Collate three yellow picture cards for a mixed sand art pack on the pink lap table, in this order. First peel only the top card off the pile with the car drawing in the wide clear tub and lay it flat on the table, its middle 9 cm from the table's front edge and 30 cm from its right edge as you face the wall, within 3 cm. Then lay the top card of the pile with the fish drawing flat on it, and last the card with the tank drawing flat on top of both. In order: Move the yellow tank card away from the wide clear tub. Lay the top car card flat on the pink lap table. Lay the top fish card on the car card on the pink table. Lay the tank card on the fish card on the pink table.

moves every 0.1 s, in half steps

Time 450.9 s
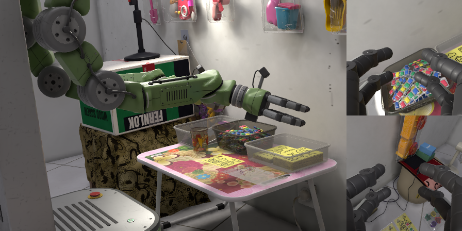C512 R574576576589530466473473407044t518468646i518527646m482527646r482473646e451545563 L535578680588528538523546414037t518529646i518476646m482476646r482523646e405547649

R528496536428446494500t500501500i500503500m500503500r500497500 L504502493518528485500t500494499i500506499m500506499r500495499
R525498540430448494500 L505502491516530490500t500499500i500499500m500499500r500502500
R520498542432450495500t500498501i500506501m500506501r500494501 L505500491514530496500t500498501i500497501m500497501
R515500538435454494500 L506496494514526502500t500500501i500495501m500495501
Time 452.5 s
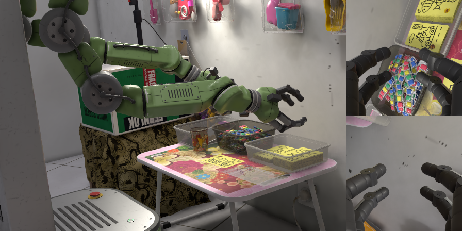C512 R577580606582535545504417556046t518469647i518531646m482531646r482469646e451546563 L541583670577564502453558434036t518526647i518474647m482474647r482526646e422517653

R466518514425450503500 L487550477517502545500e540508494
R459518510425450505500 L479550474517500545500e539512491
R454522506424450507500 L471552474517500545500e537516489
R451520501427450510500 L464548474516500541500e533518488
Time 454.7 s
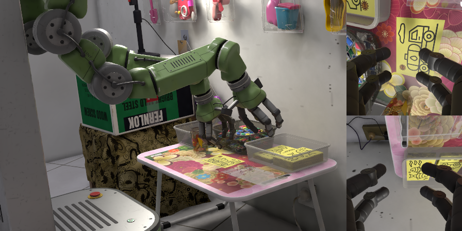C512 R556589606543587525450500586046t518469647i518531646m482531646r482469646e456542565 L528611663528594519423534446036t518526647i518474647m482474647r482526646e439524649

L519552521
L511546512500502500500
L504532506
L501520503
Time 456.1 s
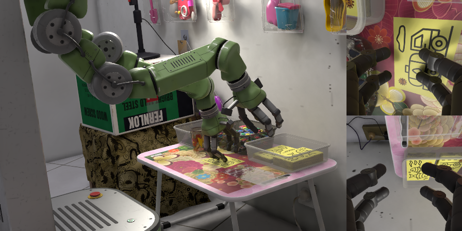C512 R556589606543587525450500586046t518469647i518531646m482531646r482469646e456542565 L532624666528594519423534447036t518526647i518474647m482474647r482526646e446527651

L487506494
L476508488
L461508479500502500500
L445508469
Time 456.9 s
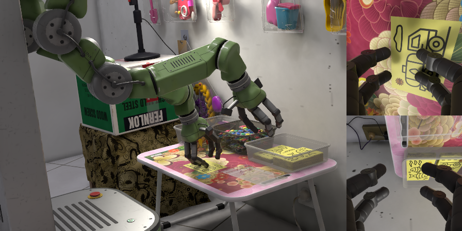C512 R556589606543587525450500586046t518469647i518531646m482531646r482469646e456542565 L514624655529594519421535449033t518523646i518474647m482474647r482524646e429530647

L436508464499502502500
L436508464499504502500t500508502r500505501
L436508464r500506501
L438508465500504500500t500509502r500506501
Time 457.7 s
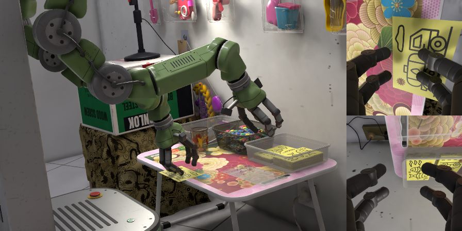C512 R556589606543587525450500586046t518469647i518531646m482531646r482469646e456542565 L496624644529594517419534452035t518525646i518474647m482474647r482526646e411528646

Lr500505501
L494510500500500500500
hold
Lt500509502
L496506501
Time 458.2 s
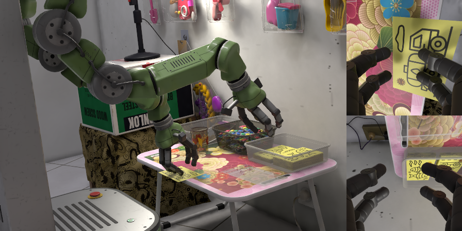C512 R556589606543587525450500586046t518469647i518531646m482531646r482469646e456542565 L496624644530594517419534452035t518525646i518474647m482474647r482526646e411528646

L501492503
L505476504503500499500e493498502
L495466496509500486500r500499500e464504507
L478466484517500472500t500495499r500497499e437504513
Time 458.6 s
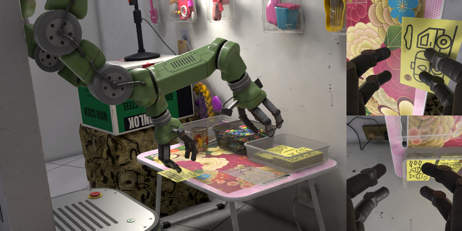C512 R556589606543587525450500586046t518469647i518531646m482531646r482469646e456542565 L495619644535591521421541453044t518534648i518474647m482474647r482530647e407528647

L450476471521500467500t500493498r500496499e427502523
L433490459522500465500e433504531
L431508459520500464500t500497499
L442520464517500466500
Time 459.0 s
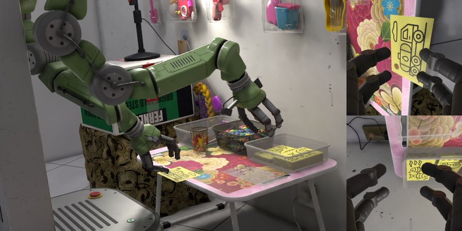C512 R556589606543587525450500586046t518469647i518531646m482531646r482469646e456542565 L483618636556576534435565461037t518527646i518474647m482474647r482527646e395530653

L463532478511500478500t500499500
L484540491
L504544501
L512540508
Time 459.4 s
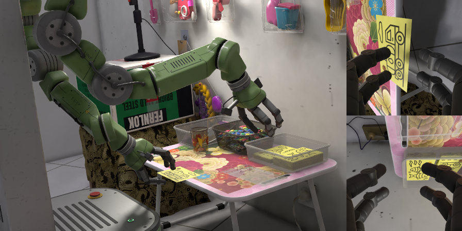C512 R556589606543587525450500586046t518469647i518531646m482531646r482469646e456542565 L480625635561571537439571464036t518526646i518474647m482474647r482526646e396535653

L511524506
hold
L500500500
L497500501
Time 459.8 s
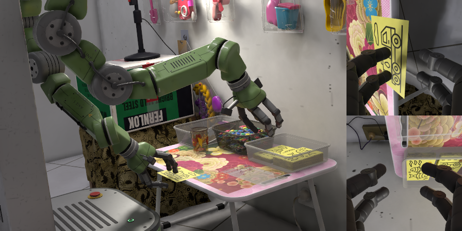C512 R556589606543587525450500586046t518469647i518531646m482531646r482469646e456542565 L482628635560571536439570464036t518526646i518474647m482474647r482526646e397536652

hold
hold
L514498509
L526498517
L530500518
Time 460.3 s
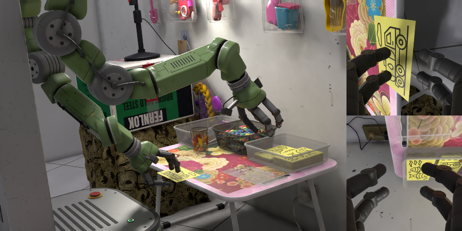C512 R556589606543587525450500586046t518469647i518531646m482531646r482469646e456542565 L484628637560571536439570464036t518526646i518474647m482474647r482526646e398537651

L525500514t500498500i500502500m500502500r500498500
L517496507t500497500i500505499m500505499r500496499
L506490502t500499500i500502500m500502500r500498500
L498484499t500496500i500504500m500504500r500496500
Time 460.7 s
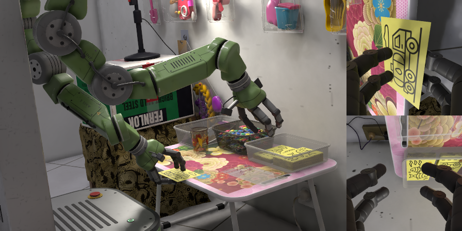C512 R556589606543587525450500586046t518469647i518531646m482531646r482469646e456542565 L488627639560571536439570464031t518524646i518477646m482477646r482524646e399537650

L494482498t500498500i500503500m500503500r500498500
L496480499t500496499i500507498m500507498r500494499
L498478499t500497500i500504500m500504500r500497500
L500476500t500496501i500504501m500504501r500496501
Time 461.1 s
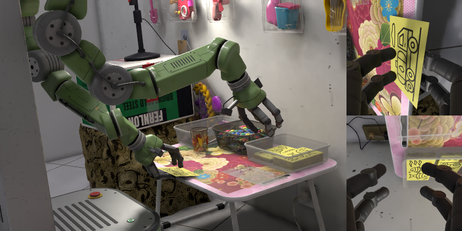C512 R556589606543587525450500586046t518469647i518531646m482531646r482469646e456542565 L487624639560571536439570464023t518521646i518481646m482481646r482520646e397535651

L502476501t500495501r500495501
L504476501i500504500m500504500
L503478503t500494500i500506500m500506500r500495500
Lt500494500i500506500m500506500r500495500
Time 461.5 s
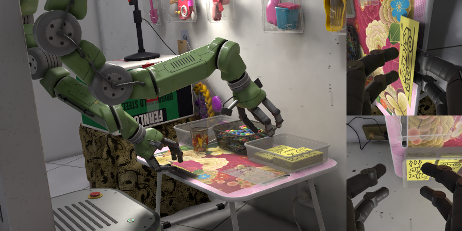C512 R556589606543587525450500586046t518469647i518531646m482531646r482469646e456542565 L488619639560571536439570464015t518516647i518485647m482485647r482516647e395533652

L500496500t500494500i500505500m500505500r500495500
L500488500t500494500i500506500m500506500r500495500
L502476501t500494500i500506500m500506500r500494500
L502482501t500494500i500506500m500506500r500494500
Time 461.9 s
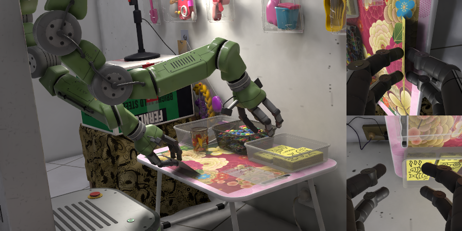C512 R556589606543587525450500586046t518469647i518531646m482531646r482469646e456542565 L488616639560571536439570464001t518508647i518491647m482491647r482510647e395532653

L500492500t500494500i500506500m500506500r500494500
Lt500493499i500508499m500507499r500493499
Lt500496498i500504498r500492498
Lt500491496i500510496m500510496r500490496
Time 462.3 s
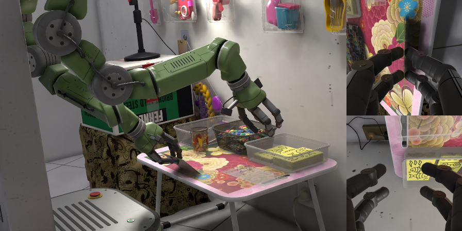C512 R556589606543587525450500586046t518469647i518531646m482531646r482469646e456542565 L488615640560571536439570464000t518507649i518492649m482493649r482508649e394532653

Lt500489495i500513494m500513494r500488494
hold
hold
L500500500
Le479542514
Lm500512495r500487495e476546515
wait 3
Le474550517
R499498502 L499498502
R501502517501500503500 L500486521496502505500
R503508537503500503500 L500472546492502512500
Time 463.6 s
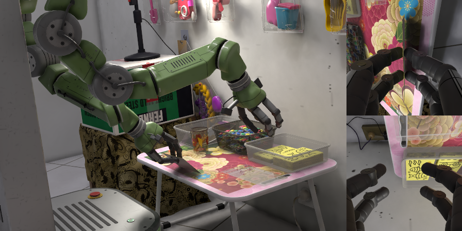C512 R556589608543587525450500586046t518469647i518531646m482531646r482469646e457542565 L488614641559572535438569463000t518506648i518492648m482493649r482509649e393531653

R505512556506500506500 L497462573490500518500
R507514570506498506500 L493458592487498521500
R508516574508498507500 L490462602486498523500
R508516574508500507500 L489466606488500524500
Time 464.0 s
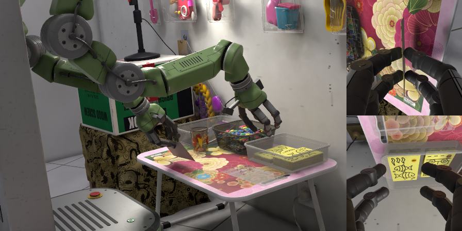C512 R557593622539587529449493586046t518469647i518531646m482531646r482469646e464542569 L487606659548583528429555457000t518506648i518492649m482493649r482509649e386524650

R508516574508500509500 L484474606488502524500
R507514576508498509500 L482478608489500522500
R507516576508498507500 L478484606489500522500
R507516576508500507500 L476486606491500520500
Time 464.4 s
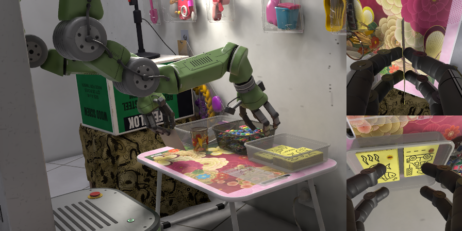C512 R559597638533588534450486585046t518469647i518531646m482531646r482469646e473541576 L483602682534592519421539453000t518506648i518492649m482493649r482509649e392523645

R506516573508500507500 L474490607491500520500
R498498499500500500500 L498498499500500500500
hold
hold
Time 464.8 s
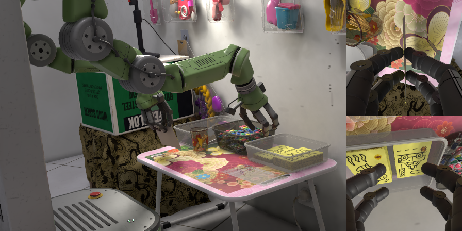C512 R559598643532588535450484585046t518469647i518531646m482531646r482469646e475540578 L481601688530594516419534452000t518506648i518492649m482493649r482509649e395523645

hold
L501504498
hold
hold
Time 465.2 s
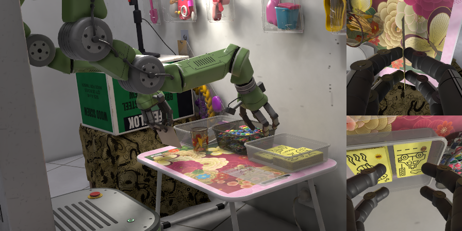C512 R559598642532588535450484585046t518469647i518531646m482531646r482469646e475540578 L482601687530594517419535452000t518506648i518492649m482493649r482509649e395523645

Re500498500 Le496520499
L500498500
hold
hold
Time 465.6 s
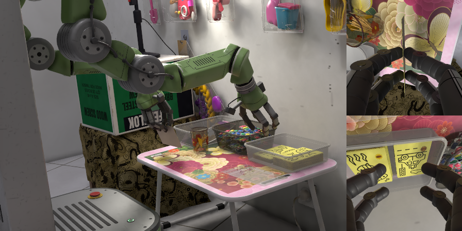C512 R559598642532588535450484585046t518469647i518531646m482531646r482469646e475540578 L482601687531594517420535452000t518506648i518492649m482493649r482509649e394526645

hold
hold
R501502511502500501500 L503500509496500505500
R503504522 L505498523494500513500
R505506531503500503500 L504498539489500520500
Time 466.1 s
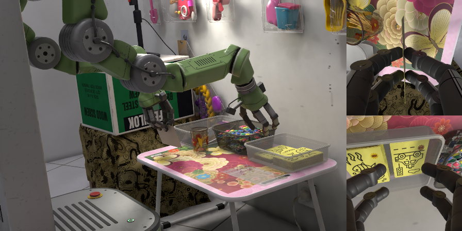C512 R560598645531588536450483585046t518469647i518531646m482531646r482469646e476540579 L482601691525596514418529451000t518506648i518492649m482493649r482509649e398526647

R505508537505500504500 L497498549488500524500
R504510541505498504500 L487494559489500520500
R498498499500500500500 L498498499500500500500
hold
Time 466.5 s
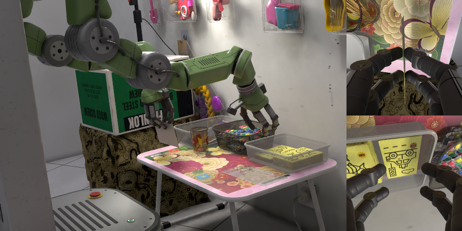C512 R560600649530588537450481585046t518469647i518531646m482531646r482469646e479539582 L481602695517598510416520450000t518506648i518491649m482494649r482509649e406525651

hold
hold
hold
hold
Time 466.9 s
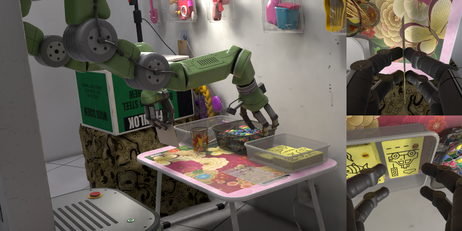C512 R560599648530588537450481585046t518469647i518531646m482531646r482469646e478539581 L482601695518598511416521450000t518506648i518491649m482494649r482509649e405525650

hold
R501500503e500498500 L510498501495500509500e529506516
R504502508502500501500e508496507 L522500505489500520500e558508534
R507504511e512498508 L525498514486500525500
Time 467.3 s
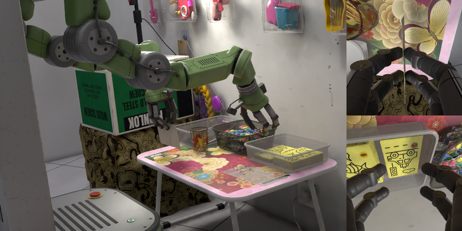C512 R561600650530588538450480585046t518469647i518531646m482531646r482469646e478539582 L484602695509599506414511450000t518506648i518491649m482494649r482509649e411526653

R508504513501500503500 L519494525486502525500
R506504514503500503500 L499492542
R506504514 L480492555496500505500
R505504510502500501500 L471496551
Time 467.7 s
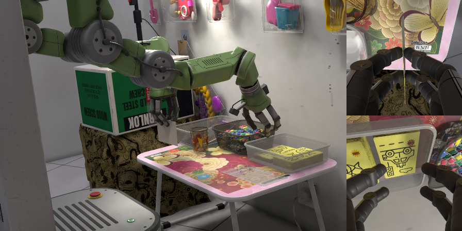C512 R562601653528588539451478584046t518469647i518531646m482531646r482469646e481538584 L483600705500600499414500450000t518506648i518491649m482494649r482509649e421525661

R504502508 L476498541
L485500520
L496498507
hold
R500498500
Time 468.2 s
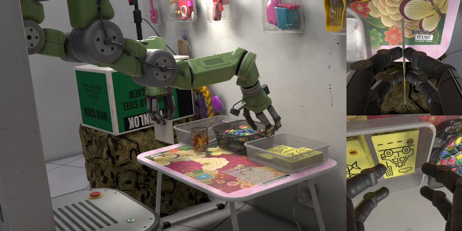C512 R563601653528587539451478584046t518469647i518531646m482531646r482469646e482538585 L481600709500600500414500450000t518506648i518491649m482494649r482509649e420525663

R502502501t500497500i500503500m500503500r500497500
R518518510
R532534519502500501500
R535544522t500497500i500504500m500504500r500496500
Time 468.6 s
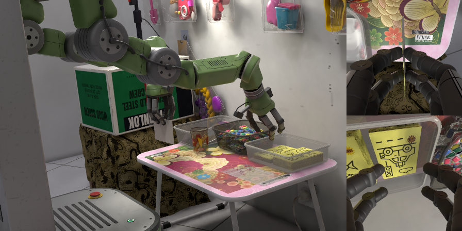C512 R565604655528587539451478584050t518467647i518533646m482533646r482467646e486537587 L481600709500600500414500450000t518506648i518491649m482494649r482509649e420525663

R532546519503500503500r500497500
R523540514t500497500i500503500m500503500r500497500
R512534508504500501500i500503500m500503500r500497500
R503524503t500498500
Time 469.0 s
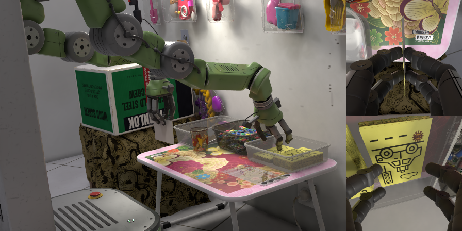C512 R571615659526587541451475584057t518464647i518536646m482536646r482464646e494535592 L481600709500600500414500450000t518506648i518491649m482494649r482509649e420525663

R500514500
R500508500
R498504499502500501500t500498500i500502500m500502500r500498500
R497502497
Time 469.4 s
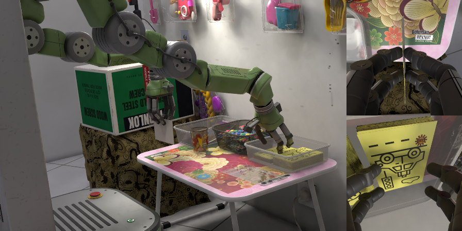C512 R572617659526587542451474583060t518462647i518538646m482538646r482462646e495535592 L481600709500600500414500450000t518506648i518491649m482494649r482509649e420525663

R498498493504500501500t500497500i500503500m500503500r500497500
R499496491504500501500t500497500i500503500m500503500r500497500
R499496491506500502500
R501498492t500496500i500504500m500504500r500496500
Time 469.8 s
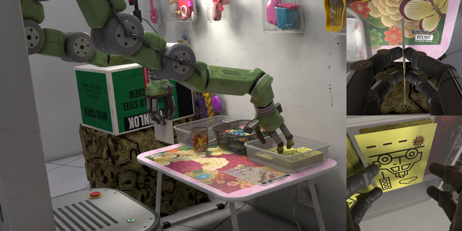C512 R571617658525586545451471583066t518459646i518541646m482541646r482459646e495536591 L481600709500600500414500450000t518506648i518491649m482494649r482509649e420525663

R502498494503500503500t500497500i500502500m500502500r500497500
R501500496t500494500i500505500m500505500r500494500
R501502496t500498500i500502500m500502500r500498500
R499504497499500497500t500497500i500503500m500503500r500497500
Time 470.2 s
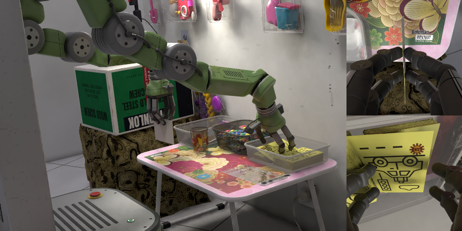C512 R572617657524586546452469582073t518455647i518544646m482544646r482455646e495536590 L481600709500600500414500450000t518506648i518491649m482494649r482509649e420525663

R500504500493500496500t500500501i500501500m500501500r500501500
R500506500489500494500t500500501
R500508500490500492500t500502500i500498500m500498500r500503500
R498510499488500492500t500503499i500495500m500495500r500505500
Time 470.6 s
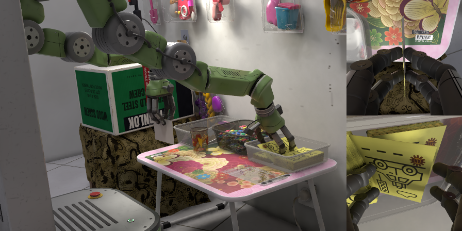C512 R572619657527587541451475584075t518455647i518545646m482545646r482455646e495536592 L481600709500600500414500450000t518506648i518491649m482494649r482509649e420525663

R498508499486500491500t500501499i500498500m500498500r500502500
R498504499489500494500t500502500i500496500m500496500r500504500
Rt500499500i500501500m500501500r500499500
hold
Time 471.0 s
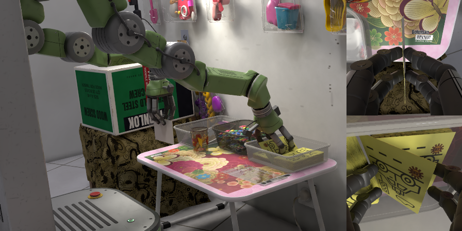C512 R572620657531589534450485585068t518458647i518542646m482542646r482459646e494535594 L481600709500600500414500450000t518506648i518491649m482494649r482509649e420525663

hold
hold
hold
R501498498
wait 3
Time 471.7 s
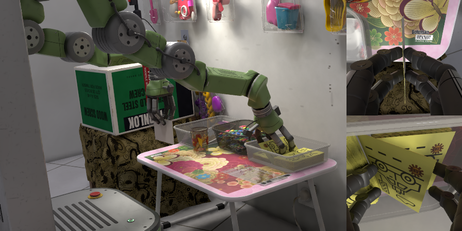C512 R572620656531589534450484585070t518457646i518543646m482543646r482457646e495535594 L481600709500600500414500450000t518506648i518491649m482494649r482509649e420525663

R501498496t500500501i500499500m500499500r500501500
R502498492502500501500t500504500i500494500m500494500r500506500
R504496489508500502500t500502500i500498500m500498500r500502500e503498497 Le498516499
R506492489509500505500t500505500i500495500m500495500r500505500
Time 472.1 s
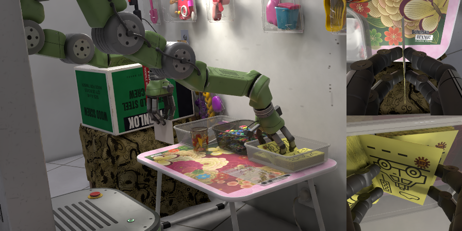C512 R573620655530588536450482585063t518461647i518540646m482540646r482461646e495535593 L481600709500600500414500450000t518506648i518491649m482494649r482509649e420526662

R506490489509500505500t500505500i500495500m500495500r500505500
R505486491t500505500i500492500m500492500r500508500
R503484490t500505500i500495500m500495500r500505500
R503482490496500499500t500505500i500493500m500493500r500505500
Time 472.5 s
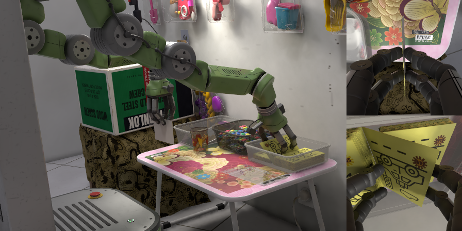C512 R574617654528588539451478584051t518466647i518534647m482534647r482467647e495535590 L481600709500600500414500450000t518506648i518491649m482494649r482509649e420527662

R502484492493500496500t500505500r500505500
R504486495490500492500t500505500i500493500m500493500r500507500
R504488493490500492500t500505500r500505500
R503488490489500494500t500507500i500493500m500493500r500507500
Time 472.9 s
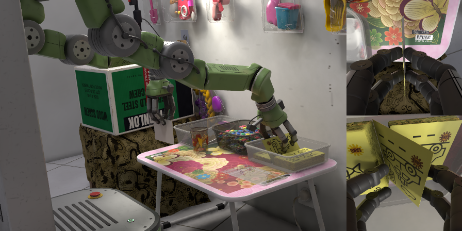C512 R575615652532589533450486585037t518474647i518527647m482527647r482473647e494535591 L481600709500600500414500450000t518506648i518491649m482494649r482509649e420527662

R503488490487500494500
R504488493488500492500t500505500i500493500m500493500r500507500
R504492493489500494500t500505500
R505494491493500496500t500505500i500495500m500495500r500505500
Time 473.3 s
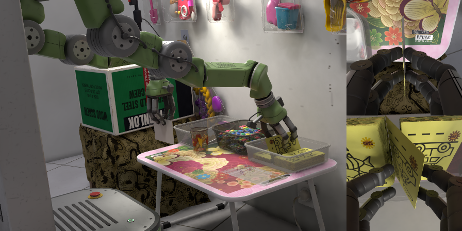C512 R576613650535590526449495586025t518480647i518520647m482520647r482480647e493534592 L481600709500600500414500450000t518506648i518491649m482494649r482509649e420527662

Rt500505500i500495500m500495500r500505500
Rt500503499i500496499m500496499r500504499
Rt500505499i500493498m500493498r500507498
R499498497t500504500i500496500m500496500r500504500
